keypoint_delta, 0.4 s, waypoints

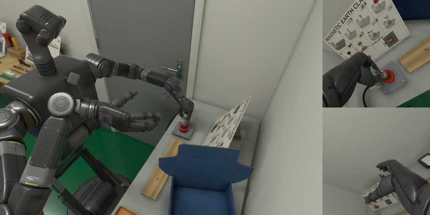R -48 397 469, 77 13 63, 61 14 -78, 96, tips 15 -12 123, 21 106 124, 4 106 125, -13 107 122, -28 104 102. L 139 843 876, 0 100 0, -85 0 52, 5, tips 15 -32 124, 15 -60 125, 7 -45 63, -10 -43 56, -22 -42 51. Base. Camera 962, 0 66 75, 100 0 0

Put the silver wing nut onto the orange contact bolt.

R500500500t500500500 L500526499505500497496500503t502486495i502514495m500500500r500500500l500500500 B500500500
